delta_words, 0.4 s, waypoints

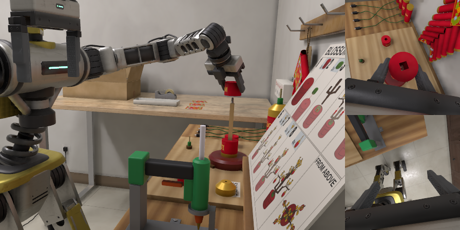R -206 39 530, 0 100 0, -33 0 -95, 110. L 204 110 1020, 43 75 49, 75 0 -66, 55. Base. Camera 392, 0 20 98, 100 -2 0

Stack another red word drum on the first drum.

R right 0 L down 91 tipaway 0 close 3
